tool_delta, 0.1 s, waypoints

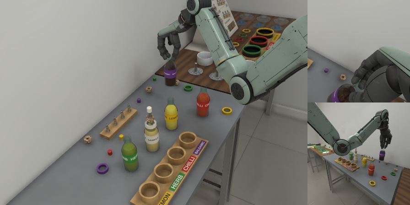R 31 571 1102, 0 100 0, -76 0 64, 16, tips 20 37 149, 31 72 150, 8 72 150, -14 51 67. Base. Camera 810, -4 59 81, 100 6 0

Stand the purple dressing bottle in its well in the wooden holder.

R500500492500500500486t501518495i498492497m499491496r500500500 B500500500
